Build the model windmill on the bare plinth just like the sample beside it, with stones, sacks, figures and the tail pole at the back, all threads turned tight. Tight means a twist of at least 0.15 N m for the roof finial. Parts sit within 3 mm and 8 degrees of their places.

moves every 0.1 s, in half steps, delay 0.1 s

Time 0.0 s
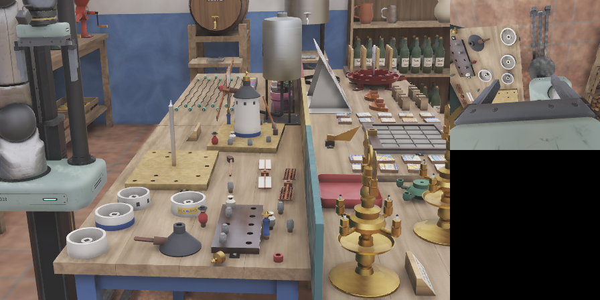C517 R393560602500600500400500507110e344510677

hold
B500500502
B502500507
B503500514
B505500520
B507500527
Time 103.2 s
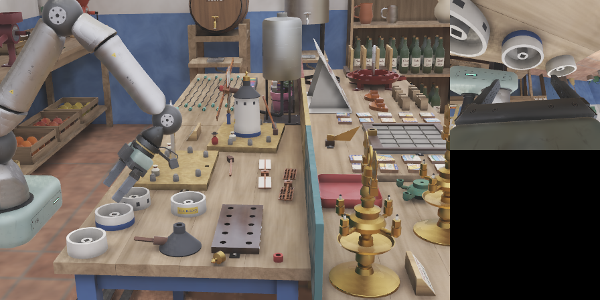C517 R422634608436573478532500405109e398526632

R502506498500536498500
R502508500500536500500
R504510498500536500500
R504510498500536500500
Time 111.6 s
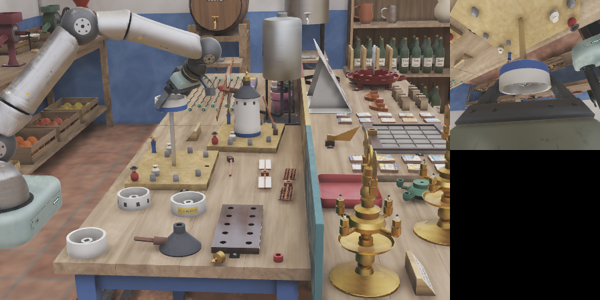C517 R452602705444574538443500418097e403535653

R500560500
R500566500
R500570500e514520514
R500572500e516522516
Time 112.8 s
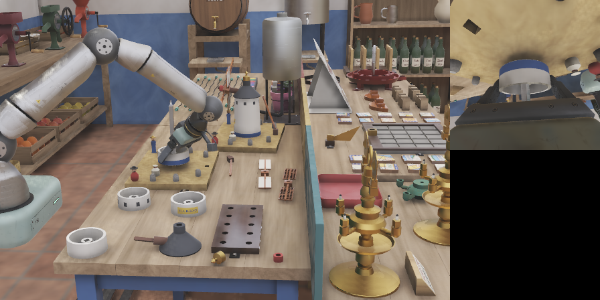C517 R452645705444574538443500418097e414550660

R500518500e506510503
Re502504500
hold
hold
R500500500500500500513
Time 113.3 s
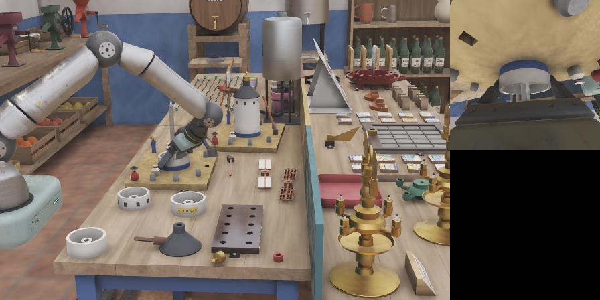C517 R452647705444573538443500418097e415551660

hold
hold
hold
R511486491
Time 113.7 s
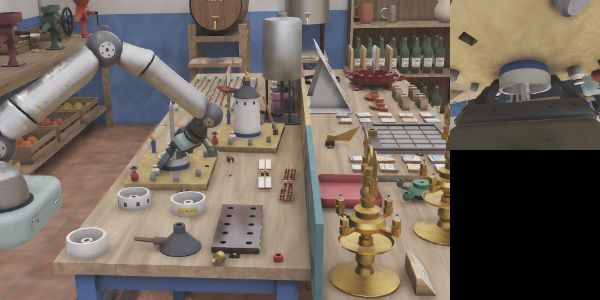C517 R452647705444573538443500418110e415551660

R531460477
R545442459500498500500
R550440439500490502500
R544454421500484502500
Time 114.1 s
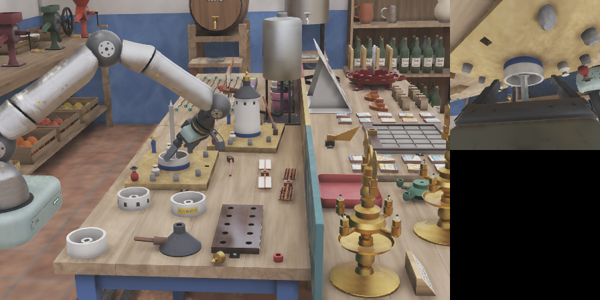C517 R460636696443573536446500416110e417551655

R534478403500480500500
R525492394502480500500
R519500389502480500500
R517504389500480500500e518512470
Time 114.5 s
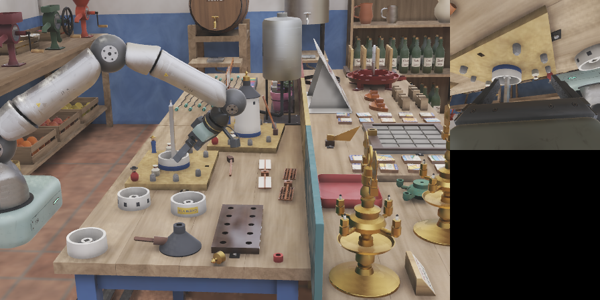C517 R466633677438573529457500410110e420552649

R515506391498480500500
R515508391498480502500
R513508389500482502500
R513514389500480500500
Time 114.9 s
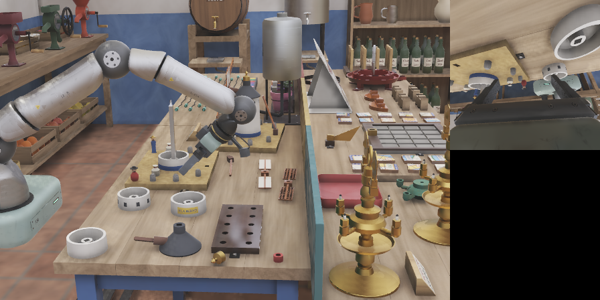C517 R469635652434573519471500404110e425555641

R511518391500478500500
R506526402500478500500
R497538423500480500500
R493534455500484500500
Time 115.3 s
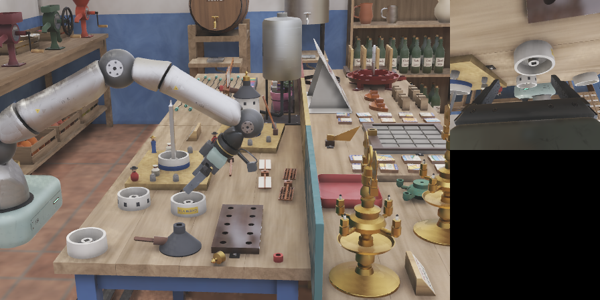C517 R471640630432573509487501401110e428560633

R496518481
hold
R500500500
hold
R498508502
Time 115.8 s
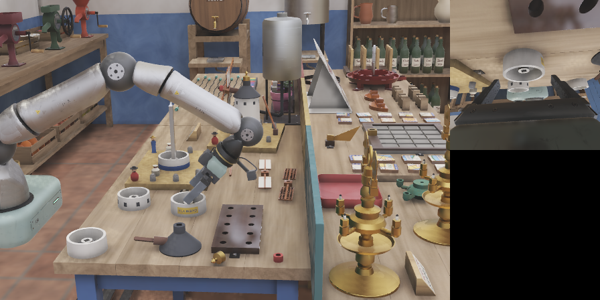C517 R470643625432573506492500400110e430561631

R496520503498498498500
R492528503
R488532503
R488532501
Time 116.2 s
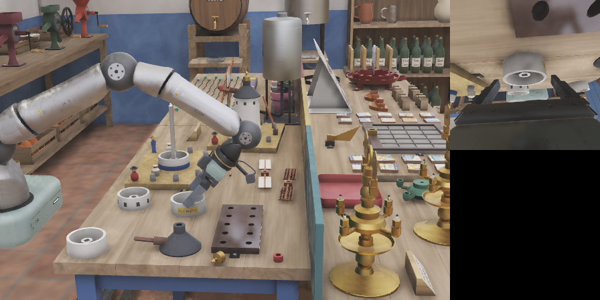C517 R469647626432573505493500400110e430562632

R490524503
R494514501
hold
R500502500
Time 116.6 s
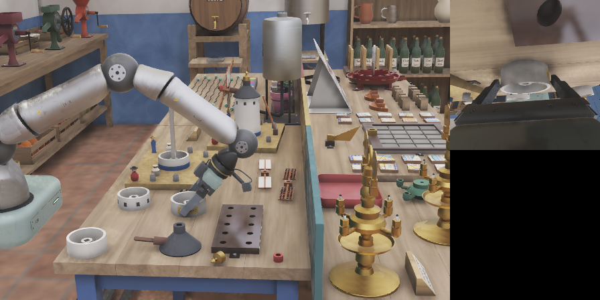C517 R467652626432573505493500400110e430563633

R500500500500500500460
R500500500500500500460
R500500500500500500460
R500500500500500500490
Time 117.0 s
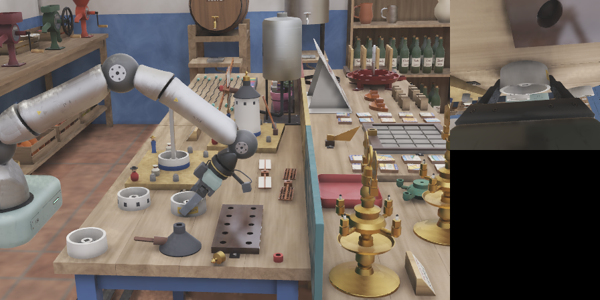C517 R467652626432573505493500400094e430563633

R500500500500500500490
R500500500500500500490
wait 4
R500476504500508500500
R499452510500516500500
R495438522500526500500
R494436537500532500500e473458505
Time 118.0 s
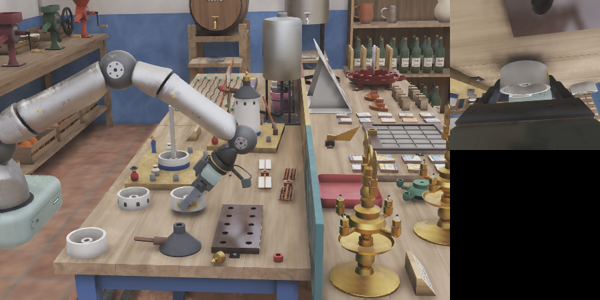C517 R467647627433574509487500401094e428559632

R492430547500534500500
R489428555500536500500
R489428559500536500500
R488426567502536500500
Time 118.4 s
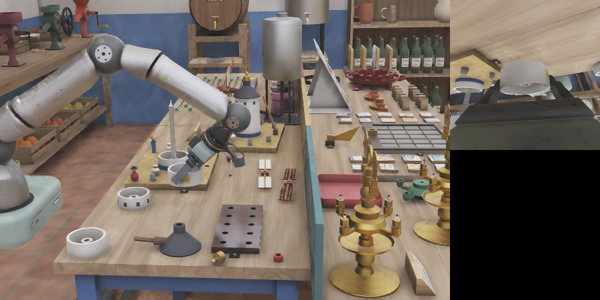C517 R465632637437574525462499408094e421549633

R488426571502536500500
R486428569502536500500
R486432571500534500500
R487432573500534500500
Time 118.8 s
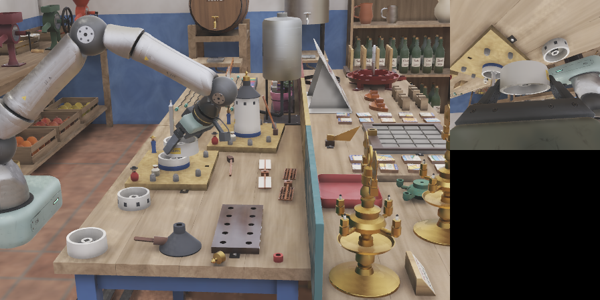C517 R462615654448574544436500424094e408534636

R487434575502536500500
R487438575502536500500
R487444573500534500500
R489448573500534500500
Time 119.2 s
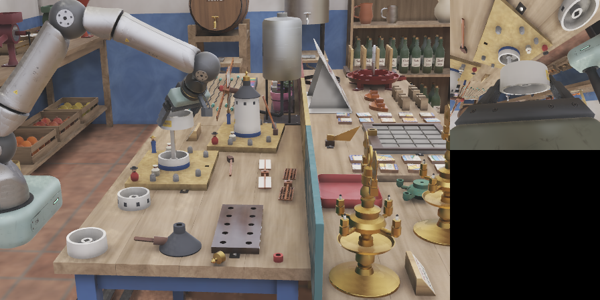C517 R459601671462574556418500443094e395525638

R489452571500536500500
R488458569500536500500
R488464567500536500500
R490472565502536500500
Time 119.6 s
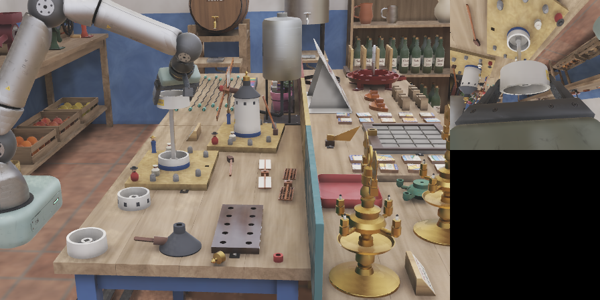C517 R457592685476574563406500465094e385520639

R491480561502534500500
R493490558500534498500
R494500552500536498500
R495510544500536500500
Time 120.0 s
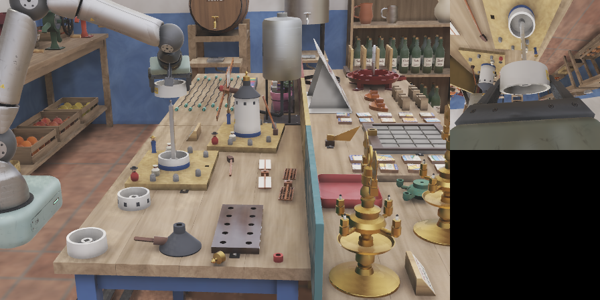C517 R455587698494573568400500491094e375516638

R498522530500534500500
R500530520500532500500
R499520510500520500500
R500506502
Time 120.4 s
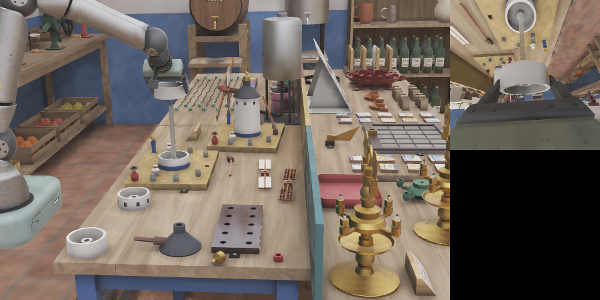C517 R454592706513573567402500519094e368514638

hold
hold
hold
R502502498
R502504498500498500500
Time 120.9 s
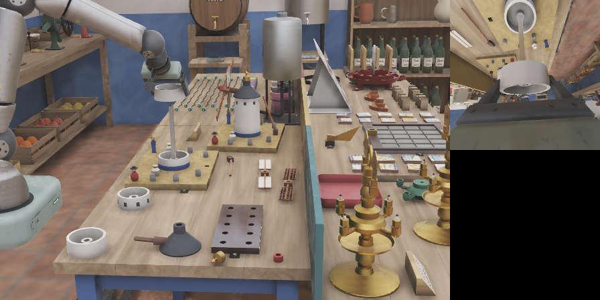C517 R454593706514573567402500520094e368514638

R502506498
R500508500
R500510500
R500510500
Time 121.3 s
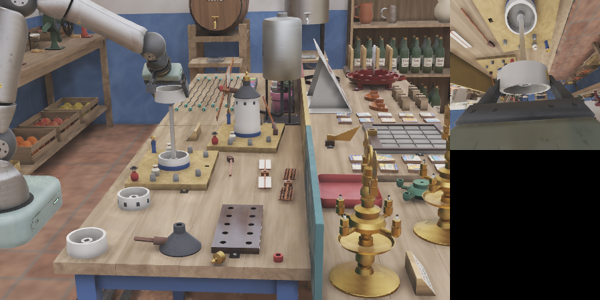C517 R455594706513573567402500519094e369514638

R500510500
R500510500
R500510500
R500510500
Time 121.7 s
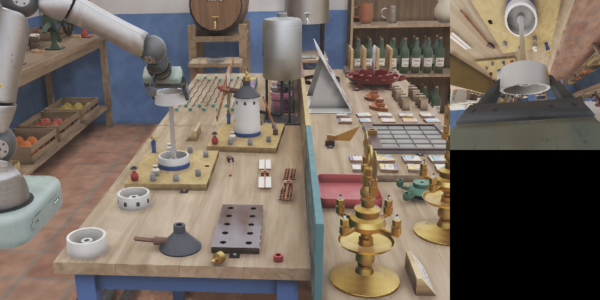C517 R455596706513573567402500519094e370514639

R500508500
R500508498
R500510498
R500510500
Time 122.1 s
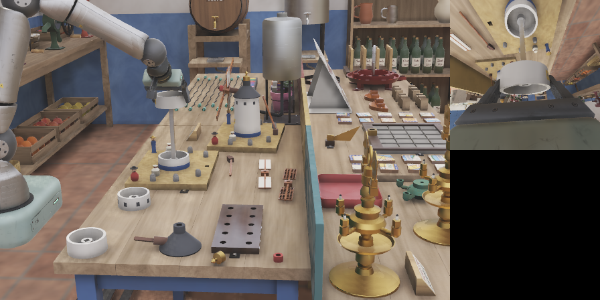C517 R455598706513573567402500519094e371515639

R500510500
R500508500
R500504500
R500502500
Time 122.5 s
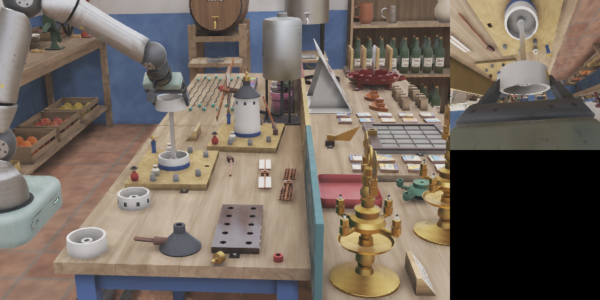C517 R455600706513573567402500519094e371515640

hold
hold
R500520500e505502513
R500542500
R500558502500502500500
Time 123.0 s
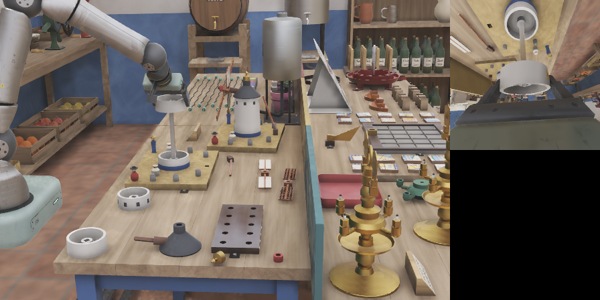C517 R455602706513573567402500519094e372515641

R500564500
R500570500
R500572500
R498572500
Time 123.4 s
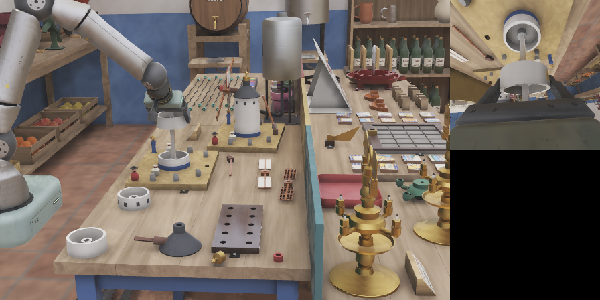C517 R455616706514573567402500520094e378518645

R500570500
R500564500
R500554500
R500542500
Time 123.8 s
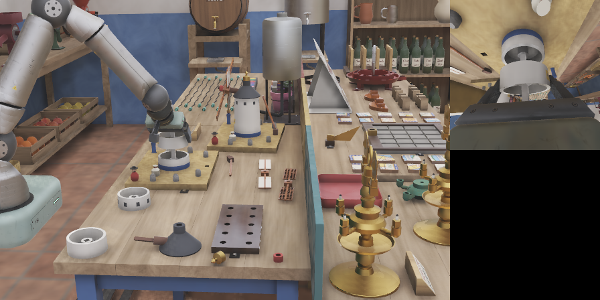C517 R455631706514573567402500520094e387523648

R500530500
R500516500
hold
hold
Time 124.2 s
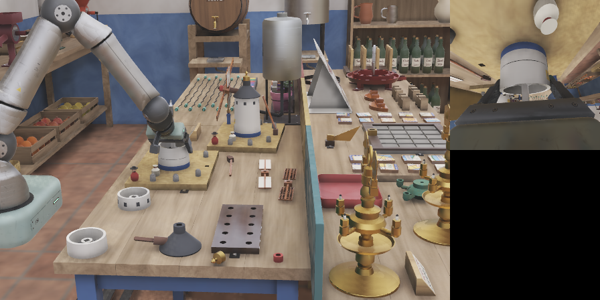C517 R455638706514573567402500520094e391526650

R500500500500500500514
hold
hold
hold
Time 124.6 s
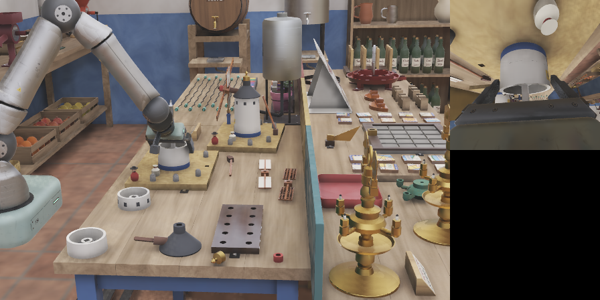C517 R455638706514573567402500520108e391526650

R499496494
R495474473
R490450450
R482442431500498500500
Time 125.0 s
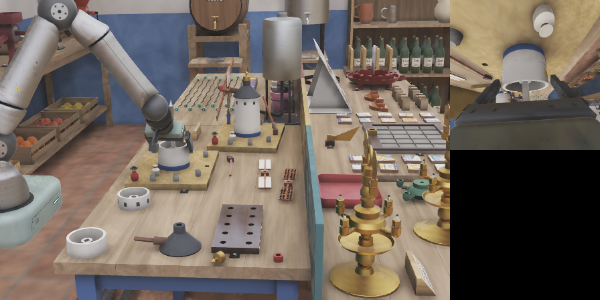C517 R454635702514573567402500520108e390524648

R478450417
R475470404500496500500
R472490398
R470502398500496502500
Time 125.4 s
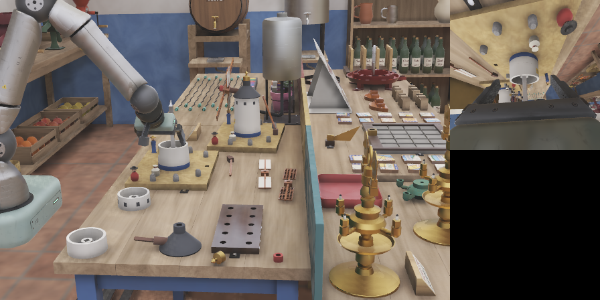C517 R449626683513573567402501518108e380518638

R468504396
R468506395500498500500e491494477
R468508397500496500500
R468510397
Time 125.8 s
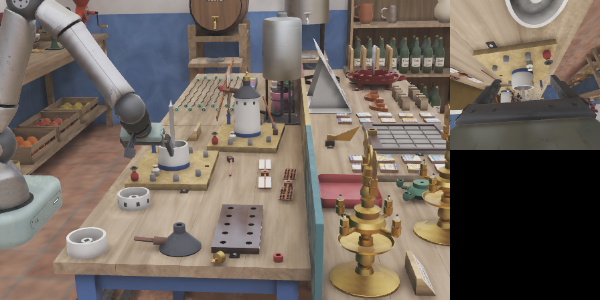C517 R442627660512573567401501516108e377515631

R470510396
R470510398500498500500
R468512397500496502500
R468512397
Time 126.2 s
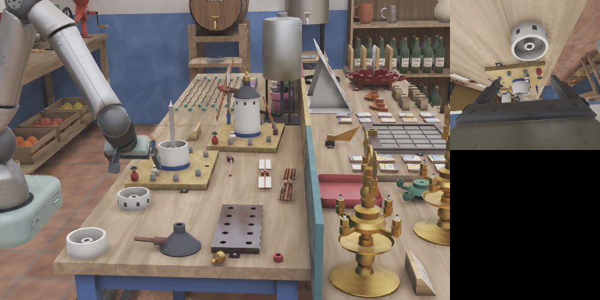C517 R435629637510573568401500514108e378516625

R468512397
R468512397500498500500
R470512398500496500500
R470514398498496500500
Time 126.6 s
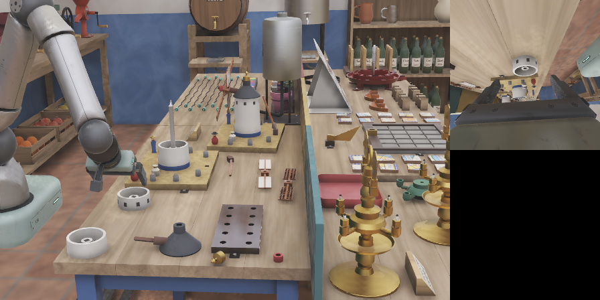C517 R427631611509573568401500512108e385519616

R468516397
R468516397500498500500e541530457
R468516397500496502500
R470520400
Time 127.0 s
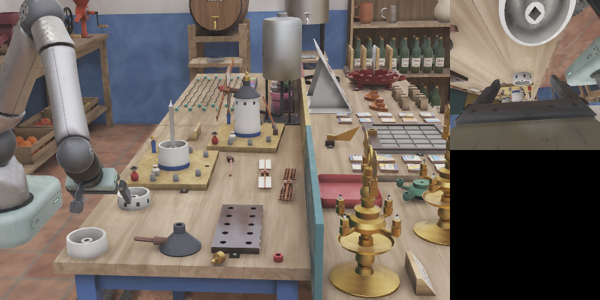C517 R420634591508573568401500511108e391523609

R469526404500498500500
R473536422500496500500
R480540445500496500500
R489526471
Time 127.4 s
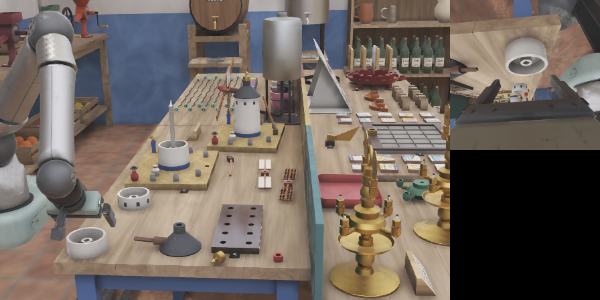C517 R414641572505573568400500508108e399532596

hold
hold
hold
R499514508498500500500
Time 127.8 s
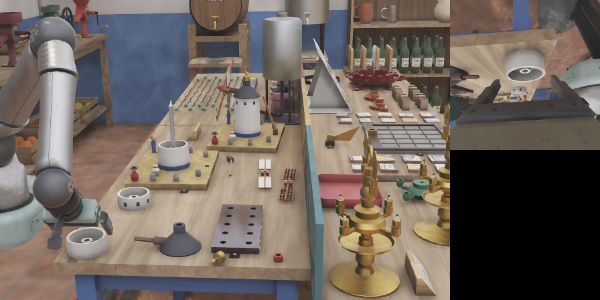C517 R413643570505573568400500508108e401535592

R498526514
R500532516
R500534514
R501530512
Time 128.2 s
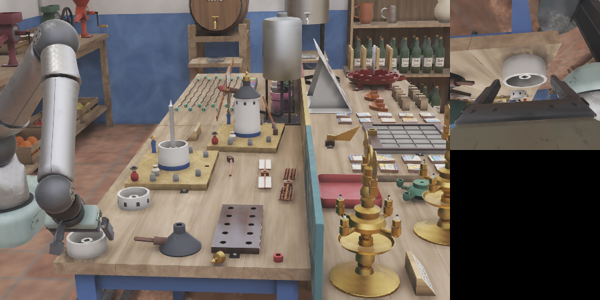C517 R413649573505573568400500507108e403537592

R501522508
hold
hold
R500500500500500500460
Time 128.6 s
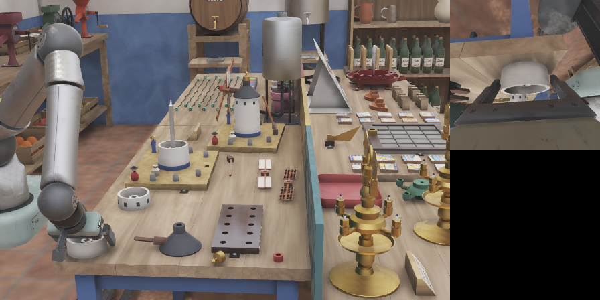C517 R413653574505573568400500508108e405539591

R500500500500500500460
R500500500500500500460
R500500500498500500490
R500500500500500500490
